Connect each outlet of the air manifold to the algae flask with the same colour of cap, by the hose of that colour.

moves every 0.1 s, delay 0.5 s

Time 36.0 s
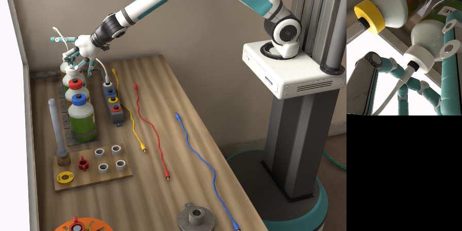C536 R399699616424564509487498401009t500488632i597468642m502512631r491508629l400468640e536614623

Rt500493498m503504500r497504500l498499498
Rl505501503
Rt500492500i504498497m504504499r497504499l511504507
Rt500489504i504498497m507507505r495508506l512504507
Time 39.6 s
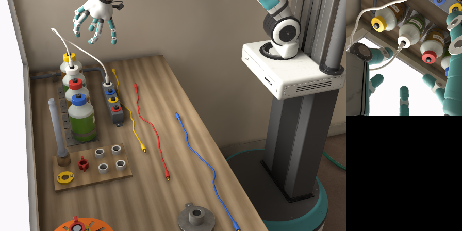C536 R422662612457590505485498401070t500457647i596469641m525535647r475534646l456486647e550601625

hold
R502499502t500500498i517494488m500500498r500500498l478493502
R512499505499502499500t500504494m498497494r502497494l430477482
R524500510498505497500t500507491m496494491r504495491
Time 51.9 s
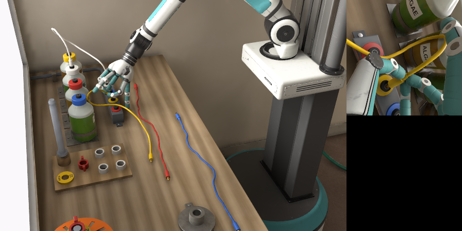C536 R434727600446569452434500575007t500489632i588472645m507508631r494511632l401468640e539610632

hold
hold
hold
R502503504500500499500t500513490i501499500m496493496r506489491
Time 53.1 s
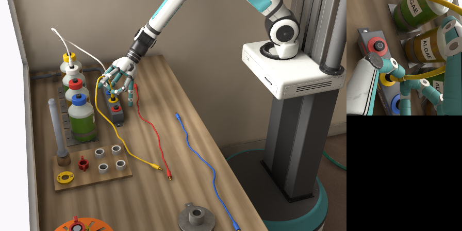C536 R437726603445566449434502575006t500488633i590471645m504507629r494511633l401468640e540609634

hold
R501508502t500517486m493491494r507486488
R501499501t500516487m494492494
R501497500t500515488m494492495r507487489
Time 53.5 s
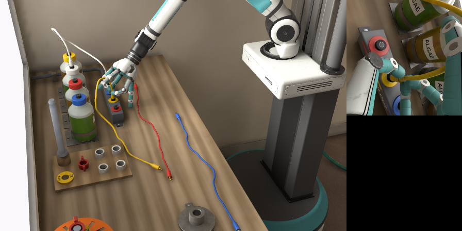C536 R437728604445566449434502575006t500488632i590471645m505507628r495511632l401468640e538610634

hold
Rt500514488m495493495r507488489
hold
Rt500514488r507488489
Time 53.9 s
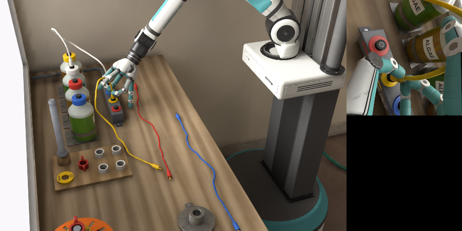C536 R437727604445567449434503575006t500488632i589471645m505507628r495511632l401468641e539610634

Rt500509491i506498497m498497497r504492492l496499497
R501499501t500499497i516495490m503504502r499499497
Rt500493499i517495489m507509504r495504499l490497492
R501498501t500492500i513496491m508510504r495505500l490497492
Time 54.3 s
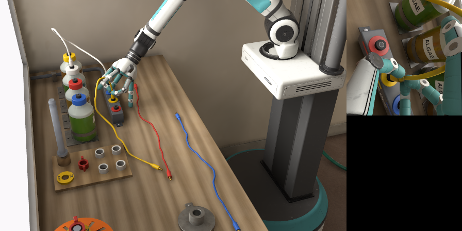C536 R437727604445567450434502575005t500488633i589471645m504506629r494511633l401468641e540609634

Rt500492501i512496491m506508503
R502498502t500497501i510497491m503503501
R504498503i509497492l496499497
R506497505i507498494l496499496
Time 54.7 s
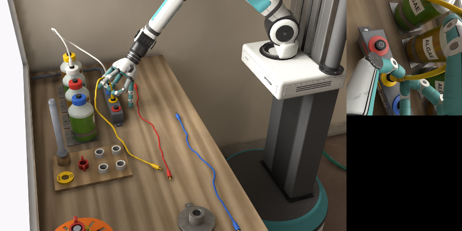C536 R437727604445567450434502575007t500488633i595469643m504507628r493511633l400467640e540609634

R511497509502500498500l496499496
R516495514504500495500l497499497
R523491520507500492500
R527488524509500489500i499500501
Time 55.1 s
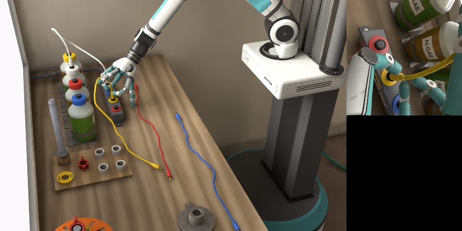C536 R437727604445567450434502575024t500479633i610464632m512516632r489516633l392465634e540609634

R527487524510500488500i499501501
R524487521510500489500i498501502
R515492514507500493500
hold
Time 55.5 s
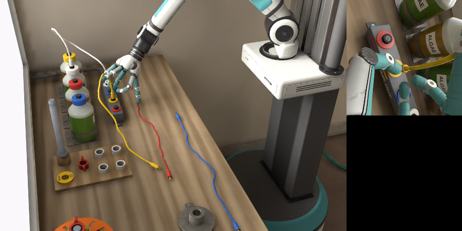C536 R442726608448570452434502575024t500480633i615462627m512516632r488516633l388464630e543606635

R501500501
hold
hold
hold
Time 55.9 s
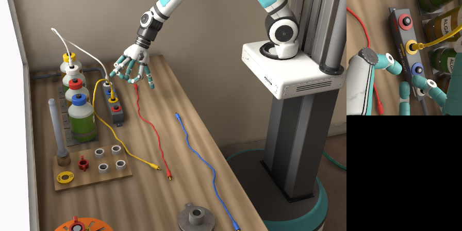C536 R453721618460584463434502575024t500480633i614463628m512516632r488516633l387464629e553598636

hold
R509490500502496500500
R517481498503492501500
R520480487504487501500
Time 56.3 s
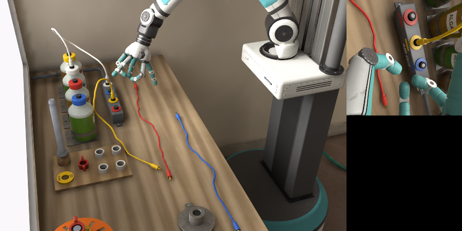C536 R454720619462586465434502575024t500480633i613463629m512516632r488516633l387464629e553598636

R518486475505483501500
R514491469505482500500
R512494467504482500500
R510495467504482500500
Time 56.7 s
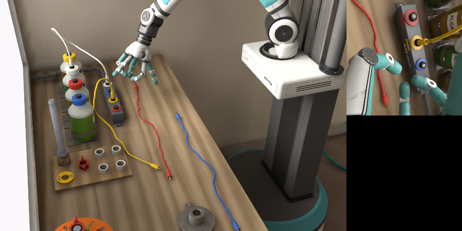C536 R456719619463586465432501574024t500480633i613463629m512516632r488516633l387464629e555597636

R509497468504482500500
R509499467505482500500
R508500467505482500500
R507500467504482500500
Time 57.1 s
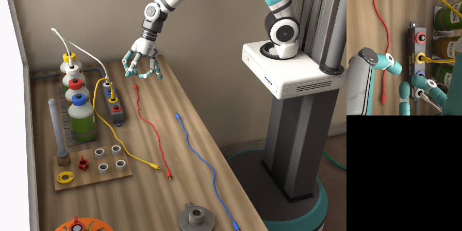C536 R464713610470588463417495556024t500480633i613463629m512516632r488516633l387464629e561593633

R507501468504482500500
R507502467505482500500
R506502467505483501500
R506503467505483501500
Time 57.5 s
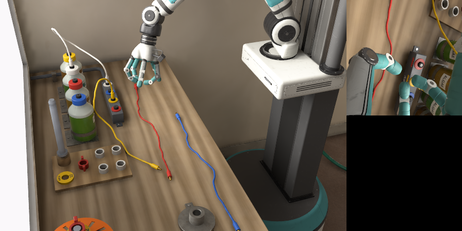C536 R468712595480591463405492531024t500480633i613463629m512516632r488516633l387464629e561593628

R506503467505482501500
R505504467505482501500
R505505467506483501500
R505505467506483502500
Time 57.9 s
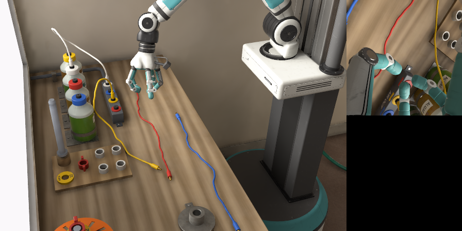C536 R471713580490594466400491503024t500480633i613463629m512516632r488516633l387464629e558595622

R506506467505483502500
R506507466505483502500
R505508466506483502500
R505509466507483502500
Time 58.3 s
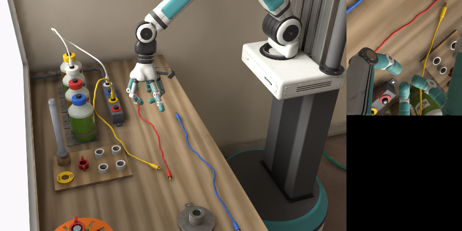C536 R473715565497596472404490475024t500480633i613463629m512516632r488516633l387464629e555599614

R505511466507483502500
R505513466506483503500
R505514466506484503500
R505517468506485502500
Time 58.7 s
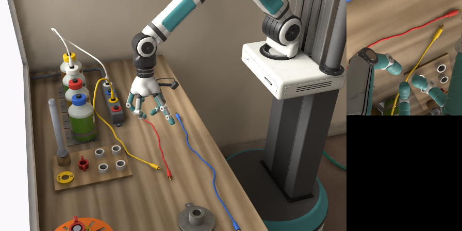C536 R476718550501598481414491450024t500480633i613463629m512516632r488516633l387464629e552604604

R504521472505488501500
R503523480503493500500
R502521489
R501512496
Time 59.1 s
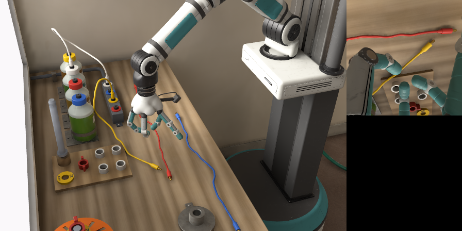C536 R477723534501600492431495428024t500480633i613463629m512516632r488516633l387464629e549613593

hold
hold
hold
R501514501499503501500
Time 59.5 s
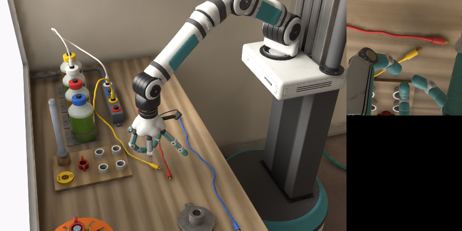C536 R479733522501600501445501417024t500480633i613463629m512516632r488516633l387464629e547624583

R501528502499505501500
R501528502
R501518501500501500500
R501509501
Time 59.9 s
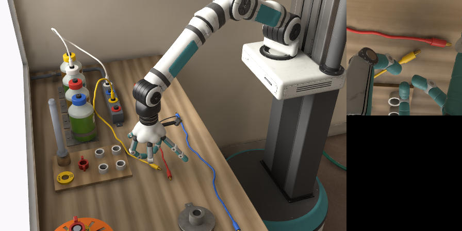C536 R479736521500600500445501417024t500480633i613463629m512516632r488516633l387464629e546626582

R501504501
R500501501
hold
hold
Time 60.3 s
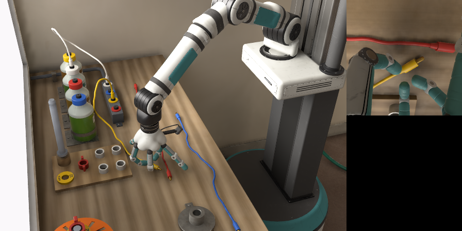C536 R479745521500600500441500419024t500480633i613463629m512516632r488516633l387464629e544630580

Rt500502500m499499500r501498500
Rt500505500m497496500r503496500
hold
Rt500505500m497496500r503496500
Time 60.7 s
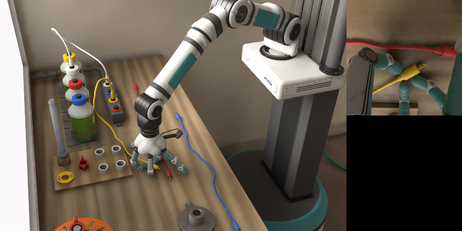C536 R479748521500600500441500419024t500480633i613463629m512516632r489516633l387464629e544632579

Rt500505500m497496500r503496500
Rt500499500m499500500r503496500
Rt500499500r503496500
Rr503496499
Rt500506496i498501502m497496497r502497497l502500502
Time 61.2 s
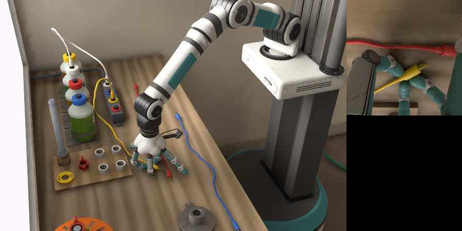C536 R479748521500600500441500419015t500485633i613463629m510513633r491512633l387464629e544632579

Rt500512493i494502505m494492494r504495494l506502505
Rt500514490m492489491r505493492
Rt500510493i494502505m494491493l506502505
Ri494502505l506502505
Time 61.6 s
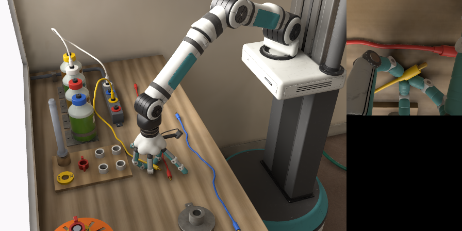C536 R479748521500600500441500419012t500485633i613463629m509513633r494509633l387464629e544632579

Rt500509493i494502505l506502505
Rt500510493i494502505l506502505
R501498502t500511491i494502505m493489491r505492492l506502505
R500487503i494502505l506502505
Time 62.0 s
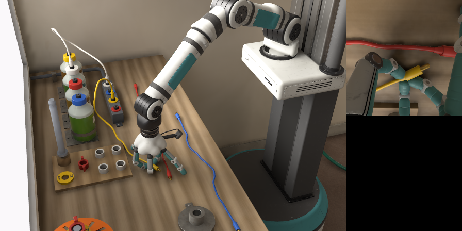C536 R479748521500600500441500419007t500489631i609465633m507511632r495508631l392465633e544632579

R498474504i494502505l506502504
R495462509499501501500i496501503
R492456514498501502500
R490458518497500505500i499500500m493490492l504501502
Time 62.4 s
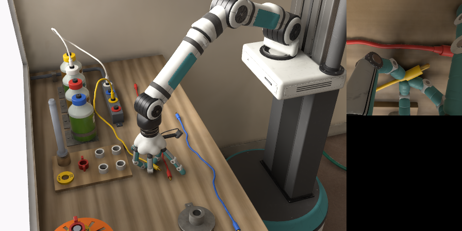C536 R479748521500600500441500419007t500489631i606466635m507511632r495508631l394466635e544632579

R488463521495499508500l505501503
R484464525496497509500
R481463529497495508500l505501502
R480465531498495508500
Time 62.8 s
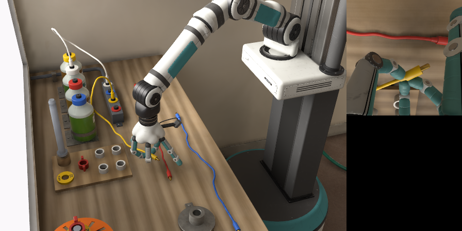C536 R477736523499600499440498420007t500489631i600468640m507511632r495508631l401468640e546626582

R478467533499495508500
R477469535500495508500l503501501
R476471536500496509500
R476474537501497509500
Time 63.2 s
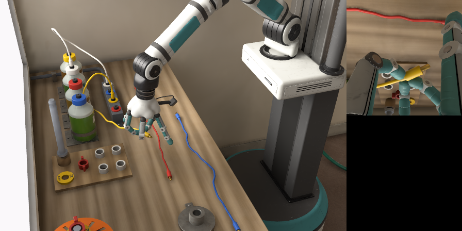C536 R471719533488599493444487418007t500489631i595469643m507511632r495508631l405469643e550613592

R475475537501497509500
R474477538501497509500
R473478539502497509500
R473479539503497508500
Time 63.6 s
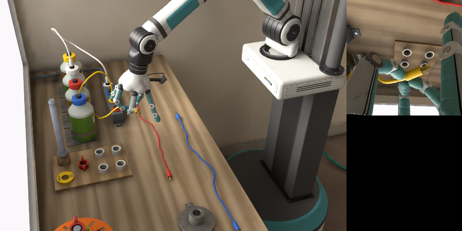C536 R460705547476597489452479415007t500489631i595469643m507511632r495508631l410470644e554604602

R473480538503497508500
R473482539503497509500
R473484540504497509500
R472485540505497509500
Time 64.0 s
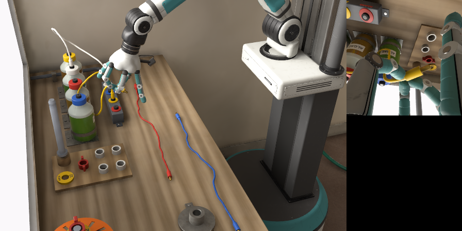C536 R447694565463592489461474412006t500489631i595469643m507511632r495508631l411471645e557599612

R471487540505497508500
R472489540505498508500
R471489540506498508500
R471490540507497508500
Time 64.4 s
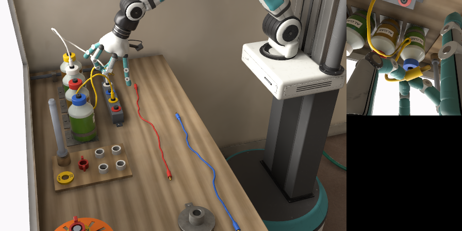C536 R435687580453588491468474409006t500489631i595469643m507511632r495508631l411471645e556598616

R470492541507497508500
R470495541507498507500
R470497540507498507500
R470499539508497507500
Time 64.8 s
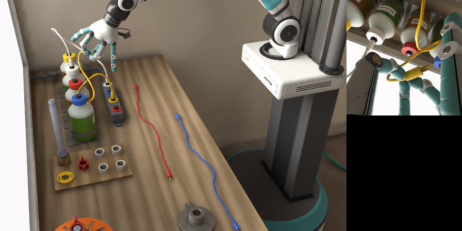C536 R420681600442582496476479405006t500489631i595469643m507511632r495508631l411471645e552599622

R470502540508497507500
R469506539508497506500
R469511537508498505500
R470519533506500504500
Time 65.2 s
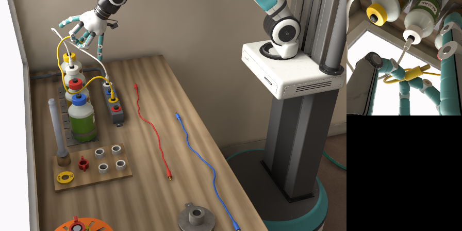C536 R406678618434575502482487403006t500489631i595469643m507511632r495508631l411471645e546604627

R473525529503502503500
R481526519
R489521510
R496511503
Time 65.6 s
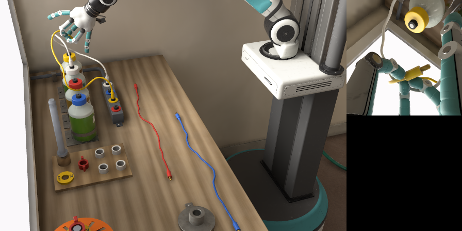C536 R394680633428570507487496401006t500489631i595469643m507511632r495508631l411471645e539610631

hold
Rt500510493m494491493r504493494
Rt500507495m495493495r503494496l501501501
R501500500t500509493m494492493r504493494
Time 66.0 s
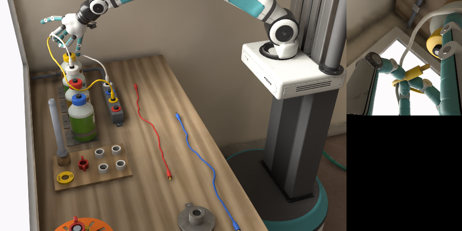C536 R383692643427567510486500401006t500489631i595469643m507511632r495508631l411471645e529622634

R502503499t500507495m496493495r503495496
R502505498
R503505498m496494496
R503506499t500507495
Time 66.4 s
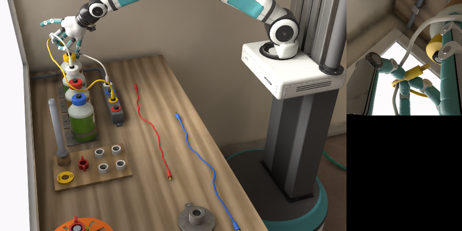C536 R382693644426567510486500401006t500489631i595469643m507511632r495508631l411471645e527625635

R503505500t500508494m495493495r503494495
R503506500t500509493m494492494r504493494l499500500
R504505500t500510492
R505504499
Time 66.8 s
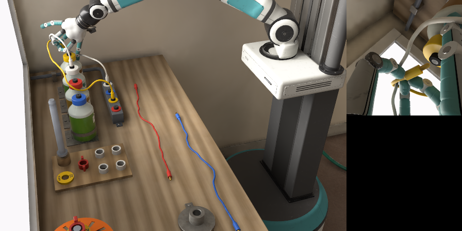C536 R383695643426567510486500401007t500488632i594469643m508511632r495508631l412471645e527625634

R505503499
R505502499
R507501498
R509500498
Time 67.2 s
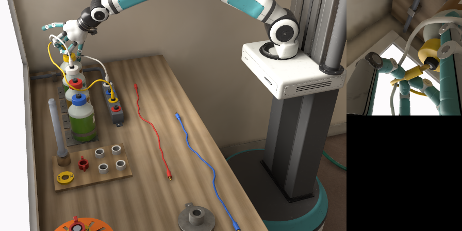C536 R384697643427567511486500401007t500489632i593467644m507511632r495508631l411471645e527624634

R510500498
R510500498
R509501498
R509501498
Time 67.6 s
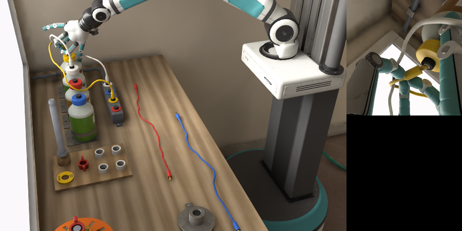C536 R385697643426567511486500401007t500489632i593468644m507511632r495508631l411471645e528623634

R509504498
R509506498
hold
hold
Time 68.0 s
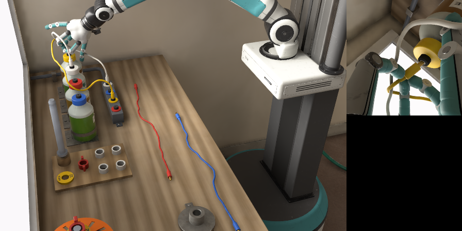C536 R388695642426566511486500401006t500488632i594469644m507511632r495507630l411471645e531619634

hold
R504504498502501502500t500513490i506498496m494489491r505492495
R504503498504501504500t500517485m492486487r507489491l500499499
R504506497504500504500m491486486r507489490
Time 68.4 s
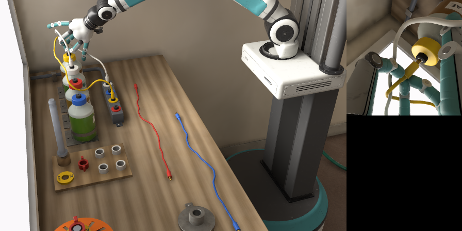C536 R390695642426566511486500401006t500488633i594469644m506511633r496507629l411471645e532618634

R503513498t500518484m491485486r508489490
R503519499i503499498
R503521500
R503525499
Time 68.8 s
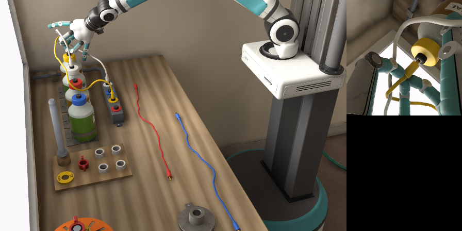C536 R390695641424564513485502401006t500488633i595469643m507511633r496507630l411471645e533617633

R503527499
R502524499
hold
hold
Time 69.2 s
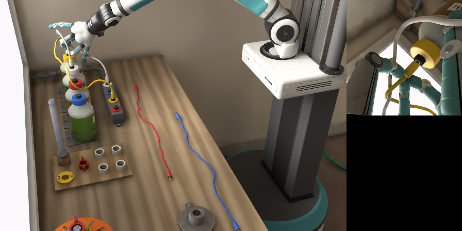C536 R390696641421560514486504401005t500488632i597468642m506510632r496506629l411471645e533617632

R502511500t500517486m493487488r507490491l500501501
R501499501t500516487m493488489r507491492
R501497501t500515488r506491493
R501497500m493489489r506492493
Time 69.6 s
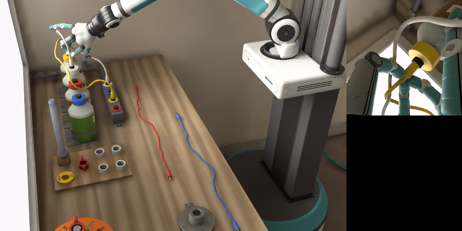C536 R390697641421559514486505401005t500488632i598468641m506510632r495506629l411470645e532618632

Rt500514489m493489490r505492494
Rt500511492i501500499m495492493r504495497l501500500
Rt500498498i504499497m497495500r497504505
Rt500493498m506508506r497504500l506501502
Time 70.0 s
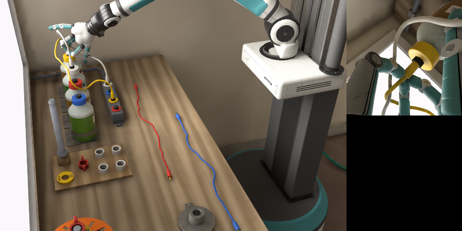C536 R390697641423562514485505401005t500488632i598468641m506510632r496506629l410471645e533617632

Rt500492501m506508506r497504500l512504505
Rt500492500m506508506r495508505l512504504
Rt500489504i504498497m507509505r494508506l512504504
Rt500487505i504498497m507509505r494508506l513504503
Rt500490505i504498497m507509504r494508505l513504503
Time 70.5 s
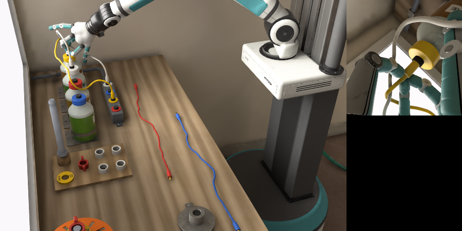C536 R390697641422561514485504401007t500486633i597468642m507510634r495507631l412472646e533617632

Ri504499497m507509504r494509505l511503502
Ri504499497m507510504r494509505l508503501
Rt500499501i504499497r493509504l505502500
Ri504499497r494508504l504501500
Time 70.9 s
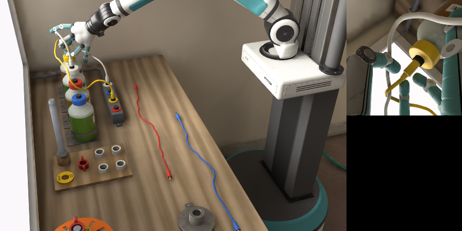C536 R390696641422561514485504401033t500473635i600467640m516522642r489516636l427476651e533617632

Rt500497503m502502500r495507503l504501499
Rt500493507r496505503l504501499
Rt500489508i499501501r496505503l506502499
R506495500l507502498
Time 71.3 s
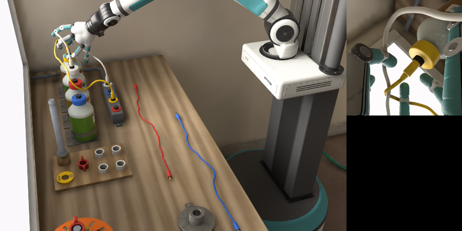C536 R390696641422561514485504401051t500468637i603466638m523531646r483524641l437480653e533617632

R512490499l507502498
R519482497500500496500l506502498
R524476496499500492500i499500500l506502498
R527470496498500490500l506502497
